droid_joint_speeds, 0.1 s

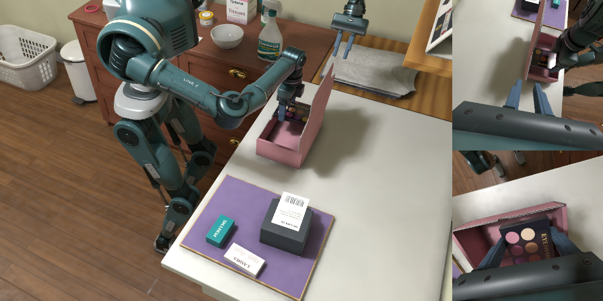R joints 68 8 -79 79 -113 94 -100, 466 17 95, 0 0 -100, 20 98 0, 85. L joints 91 26 -89 43 -54 88 -84, 606 152 255, -12 -58 -80, -98 19 0, 24. Torso joints 452. Base. Camera 560 -1064 1027, -19 66 -73, 96 27 -1

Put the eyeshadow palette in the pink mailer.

[-0.23, -0.06, -0.18, -0.34, -0.13, -0.35, -0.18, 0.27, 0.00, -0.01, 0.00, -0.02, 0.00, 0.01, -0.01, 0.78, 0.000, 0.000, 0.000, 0.00]
